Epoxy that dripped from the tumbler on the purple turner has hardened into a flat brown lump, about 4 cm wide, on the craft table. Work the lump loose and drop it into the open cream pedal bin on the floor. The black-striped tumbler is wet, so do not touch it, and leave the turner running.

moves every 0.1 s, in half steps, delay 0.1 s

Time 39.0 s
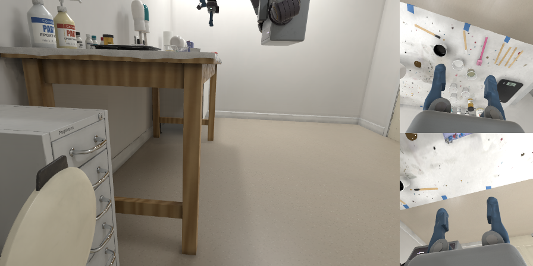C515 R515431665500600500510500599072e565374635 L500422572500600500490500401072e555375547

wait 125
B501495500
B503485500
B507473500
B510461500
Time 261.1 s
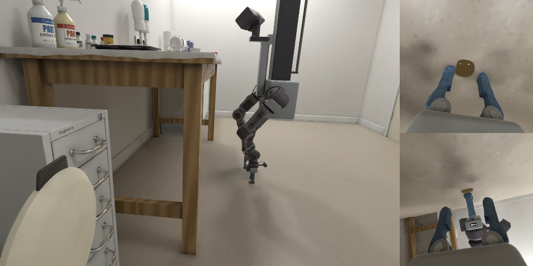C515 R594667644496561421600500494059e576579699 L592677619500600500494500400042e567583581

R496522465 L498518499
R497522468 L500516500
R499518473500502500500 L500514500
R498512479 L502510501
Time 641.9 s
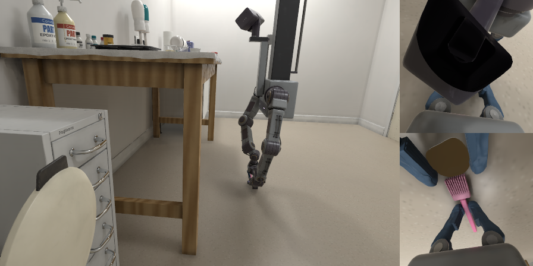C515 R595680632501599517400500508008e583586665 L593679616507550586600500492039e593592549

hold
hold
hold
hold
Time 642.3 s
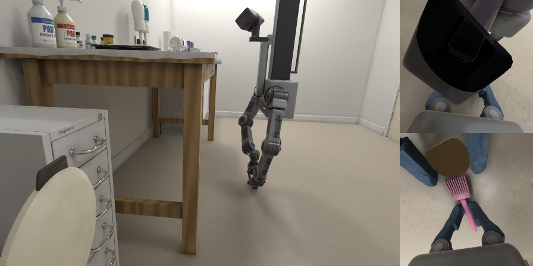C515 R595680632501599517400500508008e583586665 L593679616507550586600500492039e593592549

hold
hold
hold
hold
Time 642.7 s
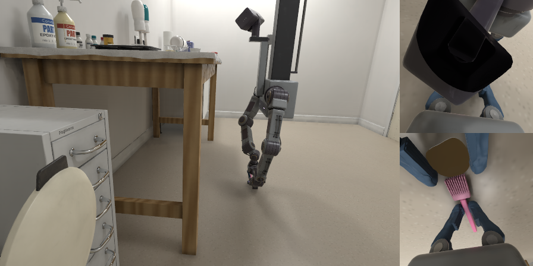C515 R595680632501599517400500508008e583586665 L593679616507550586600500492039e593592549

hold
hold
hold
hold
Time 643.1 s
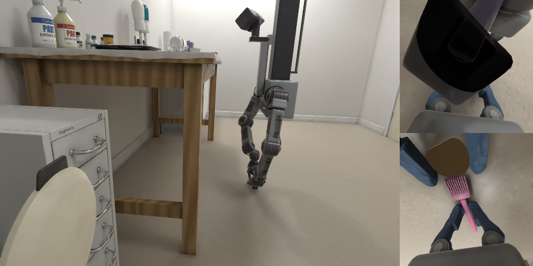C515 R595680632501599517400500508008e583586665 L593679616507550586600500492039e593592549

hold
hold
hold
hold
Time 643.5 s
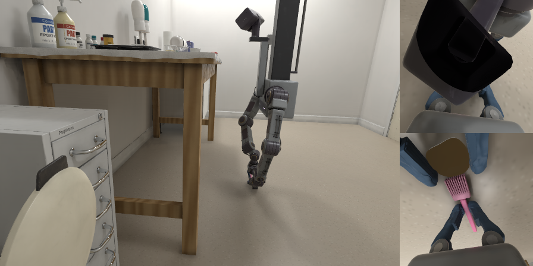C515 R595680632501599517400500508008e583586665 L593679616507550586600500492039e593592549

hold
hold
hold
hold
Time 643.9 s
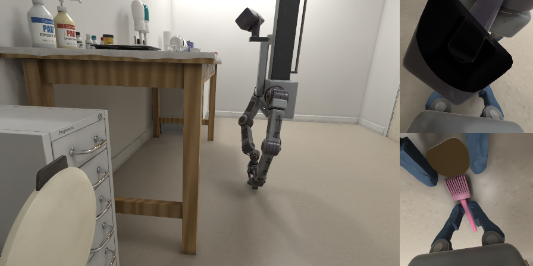C515 R595680632501599517400500508008e583586665 L593679616507550586600500492039e593592549

hold
hold
hold
hold
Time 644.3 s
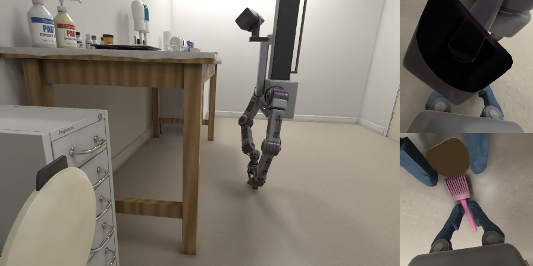C515 R595680632501599517400500508008e583586665 L593679616507550586600500492039e593592549

hold
hold
hold
hold
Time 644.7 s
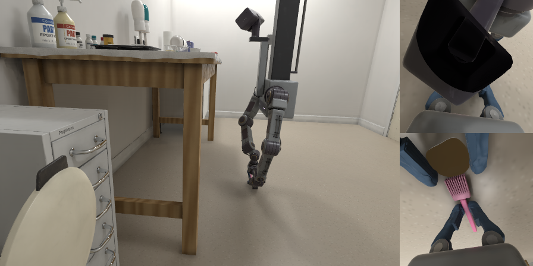C515 R595680632501599517400500508008e583586665 L593679616507550586600500492039e593592549

hold
hold
hold
hold
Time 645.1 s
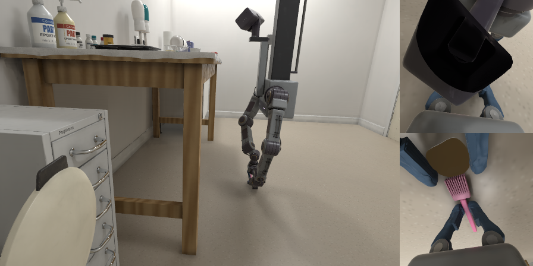C515 R595680632501599517400500508008e583586665 L593679616507550586600500492039e593592549

hold
hold
hold
hold
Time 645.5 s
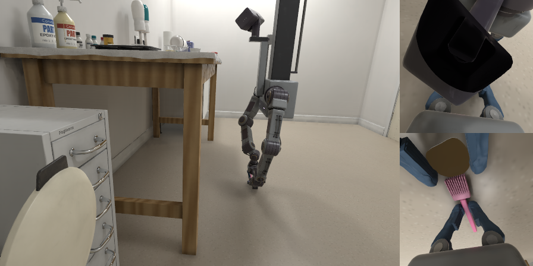C515 R595680632501599517400500508008e583586665 L593679616507550586600500492039e593592549

hold
hold
hold
hold
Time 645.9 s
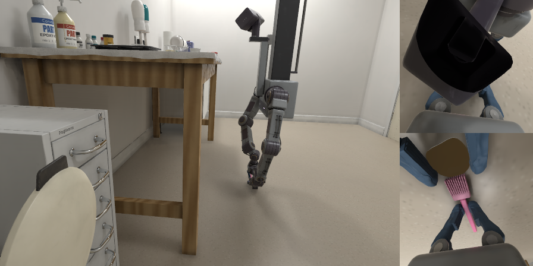C515 R595680632501599517400500508008e583586665 L593679616507550586600500492039e593592549

hold
hold
hold
hold
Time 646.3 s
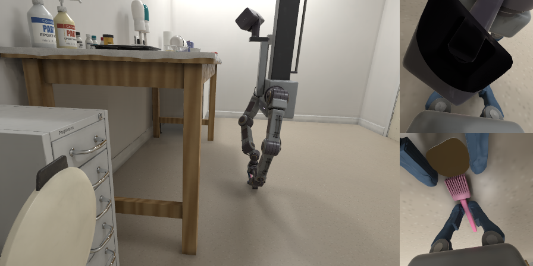C515 R595680632501599517400500508008e583586665 L593679616507550586600500492039e593592549

R500498504498500499500
R500494509
R502490521494500499500 L500498500
R502484529491500500500 L500494500
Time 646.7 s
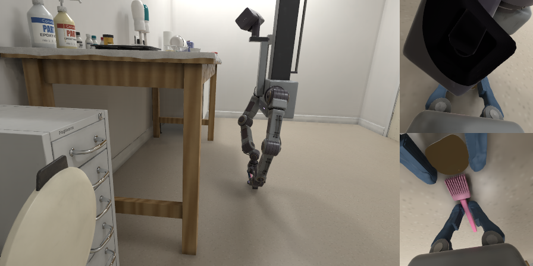C515 R595679633501599516400500508008e582586666 L593679616507550586600500492039e593592549

R501476540488500501500 L500490500
R502468547488500501500 L499488502
R504466548491500500500 L500488500
R504468544493500501500 L500488500
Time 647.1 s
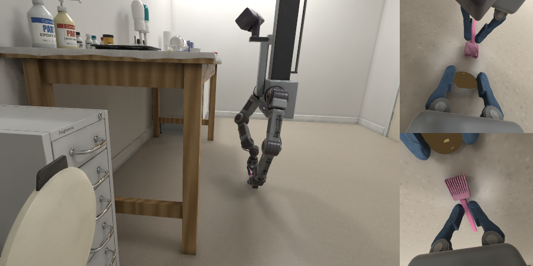C515 R595675640501600510400500508008e578585677 L593677616507551586600500492039e593591547

R502478529496500500500
L501496498
hold
hold
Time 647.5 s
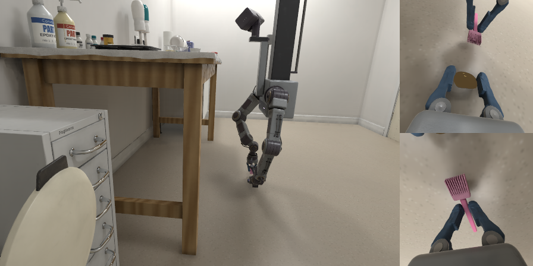C515 R595671645500600507400500508008e574583685 L593676616507551586600500492039e593591545

hold
hold
hold
hold
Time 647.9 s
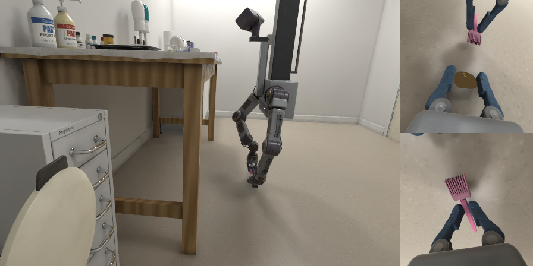C515 R595671645501600507400500508008e574583685 L593676616507550586600500492039e593590545

hold
hold
hold
hold
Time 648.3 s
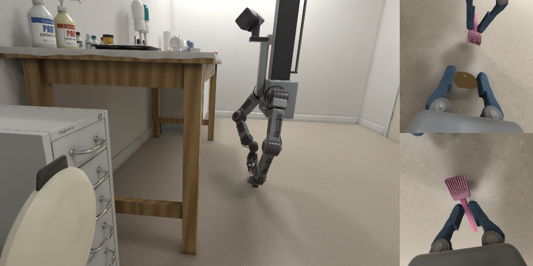C515 R595671645501600507400500508008e574583685 L593676616507550586600500492039e593590545

hold
hold
hold
hold
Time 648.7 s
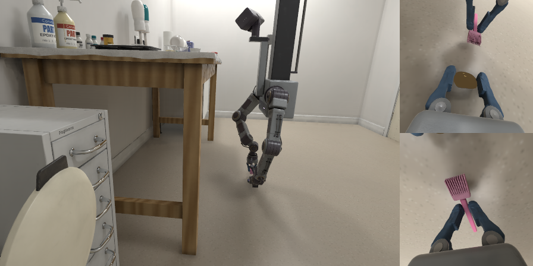C515 R595671645501600507400500508008e574583685 L593676616507550586600500492039e593590545

hold
hold
hold
hold
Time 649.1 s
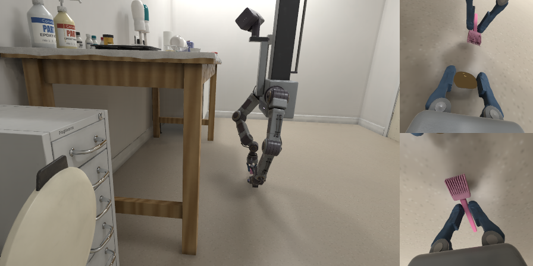C515 R595671645501600507400500508008e574583685 L593676616507550586600500492039e593590545

hold
hold
hold
hold
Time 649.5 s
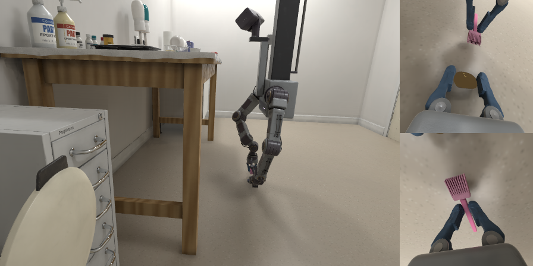C515 R595671645501600507400500508008e574583685 L593676616507550586600500492039e593590545

hold
hold
hold
hold
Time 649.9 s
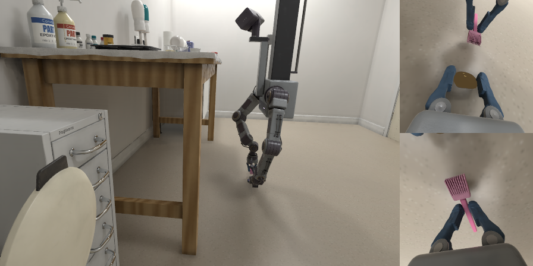C515 R595671645501600507400500508008e574583685 L593676616507550586600500492039e593590545

hold
hold
hold
hold
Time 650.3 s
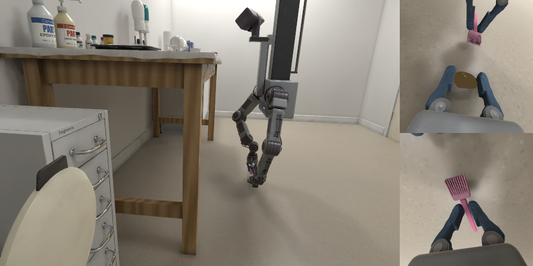C515 R595671645501600507400500508008e574583685 L593676616507550586600500492039e593590545

hold
hold
hold
hold
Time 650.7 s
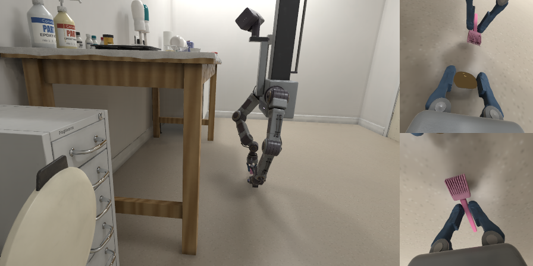C515 R595671645501600507400500508008e574583685 L593676616507550586600500492039e593590545

hold
hold
hold
hold
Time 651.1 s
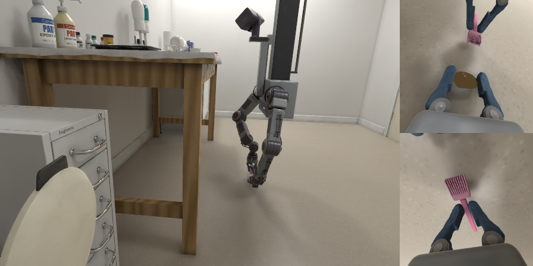C515 R595671645501600507400500508008e574583685 L593676616507550586600500492039e593590545

hold
hold
hold
hold
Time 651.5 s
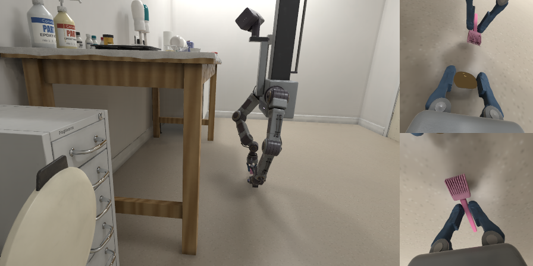C515 R595671645501600507400500508008e574583685 L593676616507550586600500492039e593590545

hold
hold
hold
hold
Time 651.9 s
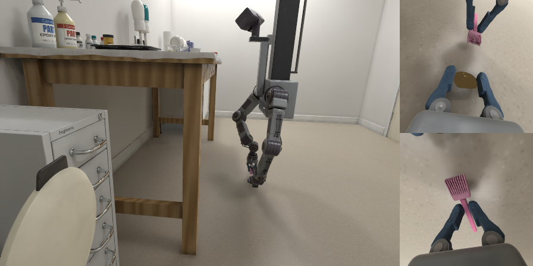C515 R595671645501600507400500508008e574583685 L593676616507550586600500492039e593590545

hold
hold
hold
hold
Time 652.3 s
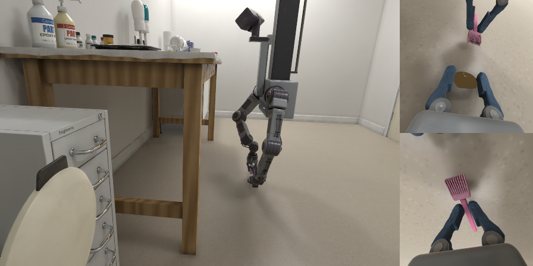C515 R595671645501600507400500508008e574583685 L593676616507550586600500492039e593590545

hold
hold
hold
hold
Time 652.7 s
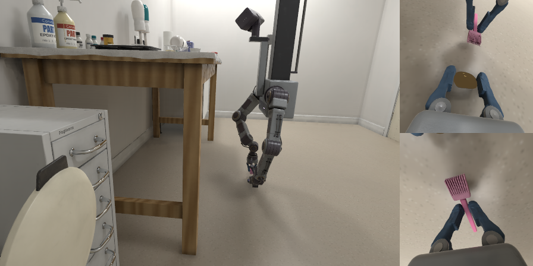C515 R595671645501600507400500508008e574583685 L593676616507550586600500492039e593590545

hold
hold
hold
hold
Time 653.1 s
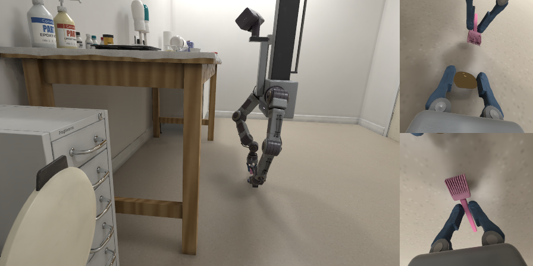C515 R595671645501600507400500508008e574583685 L593676616507550586600500492039e593590545

hold
hold
hold
hold
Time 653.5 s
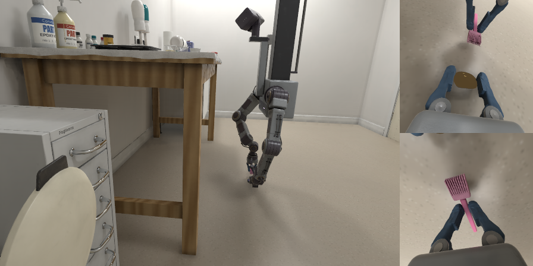C515 R595671645501600507400500508008e574583685 L593676616507550586600500492039e593590545

hold
hold
hold
hold
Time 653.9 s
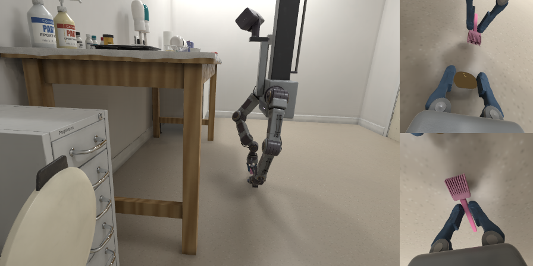C515 R595671645501600507400500508008e574583685 L593676616507550586600500492039e593590545

hold
hold
hold
hold
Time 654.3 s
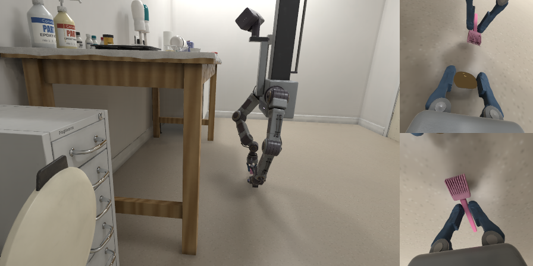C515 R595671645501600507400500508008e574583685 L593676616507550586600500492039e593590545

hold
hold
hold
hold
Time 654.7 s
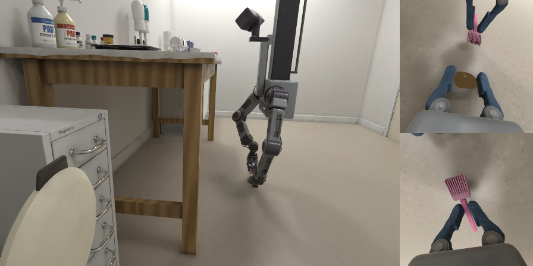C515 R595671645501600507400500508008e574583685 L593676616507550586600500492039e593590545

hold
hold
hold
hold
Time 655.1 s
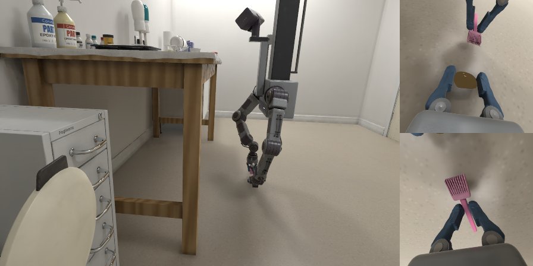C515 R595671645501600507400500508008e574583685 L593676616507550586600500492039e593590545

hold
hold
hold
hold
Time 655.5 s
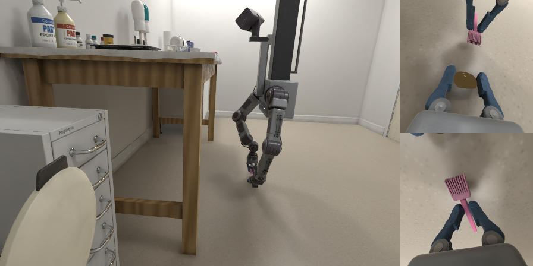C515 R595671645501600507400500508008e574583685 L593676616507550586600500492039e593590545

hold
hold
hold
hold
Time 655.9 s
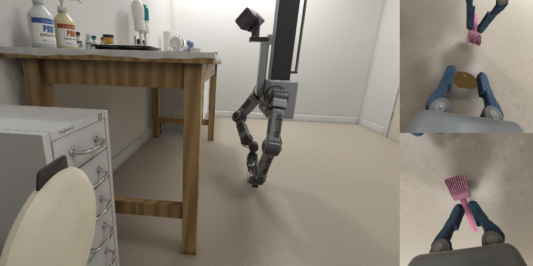C515 R595671645501600507400500508008e574583685 L593676616507550586600500492039e593590545

hold
hold
hold
hold
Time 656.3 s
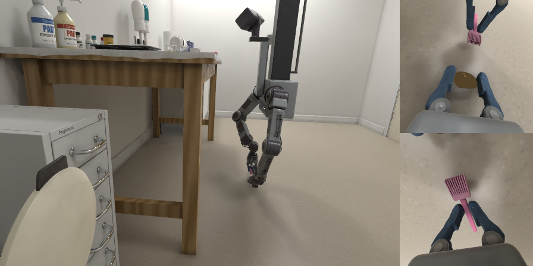C515 R595671645501600507400500508008e574583685 L593676616507550586600500492039e593590545

hold
hold
hold
hold
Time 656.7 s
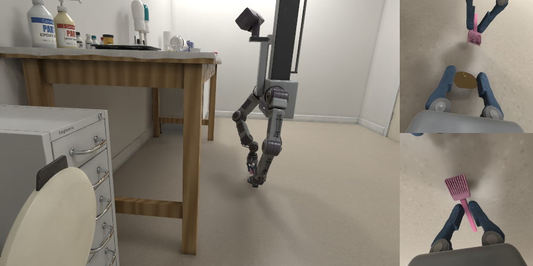C515 R595671645501600507400500508008e574583685 L593676616507550586600500492039e593590545

hold
hold
Le482498505
Le469498510
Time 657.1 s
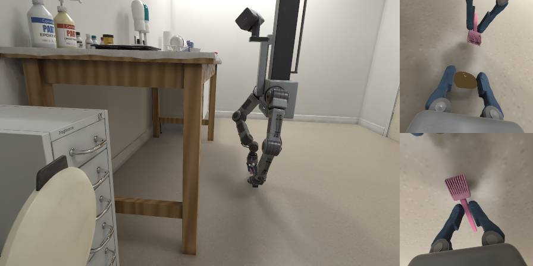C515 R595671645501600507400500508008e574583685 L593676616507550586600500492039e593590545

Le463498514
Le466500517
L500500500e469502523
Le471502529
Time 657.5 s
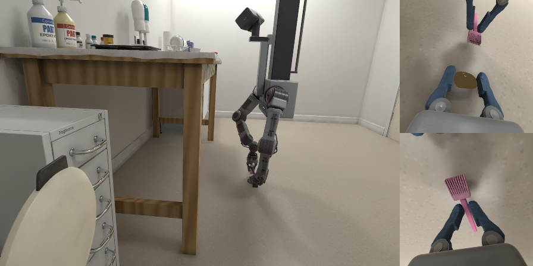C515 R595671645500600507400500508008e574583685 L593676616507550586600500492039e588590547

Le477504531
L500500500e481506535
Le487506538
R501496503500502500500 L500496500e485504533
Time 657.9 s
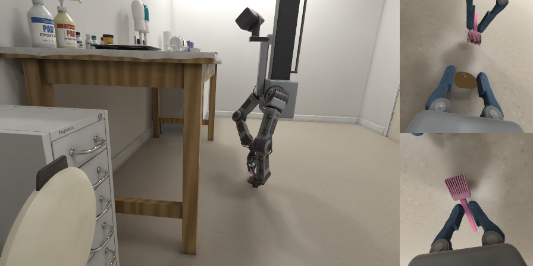C515 R595671645500600507400500508008e575583685 L593676616507551586600500492039e583590552

R502488510500506500500 L497488497499502502500e471494515
R502476521500512500500 L496474489496506505500
R501458536499520502500e500490557 L492454479490512508500
R500444548497530501500 L488432468484518510500
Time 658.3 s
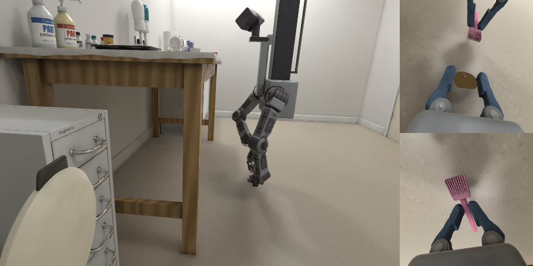C515 R596669647501600507401500512008e574582687 L593673615508552585599501490039e578590555

R500440557499538502500 L483414457480522515500
R498446556499544502500 L479404446477526516500
R497460549499546502500 L475402435475528517500
R495472540499546502500 L469406424475530517500
